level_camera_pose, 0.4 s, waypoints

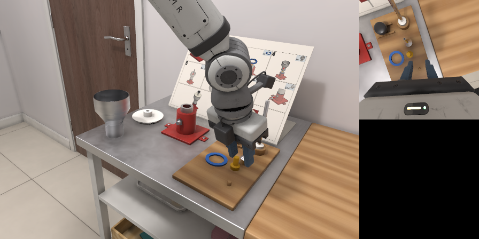R 142 309 451, 28 94 22, 63 0 -78, 32. Camera 1241, 1 45 89, 100 -3 0
R535577363528594522563500422032

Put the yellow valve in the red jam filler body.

R537576373527593523567499425032
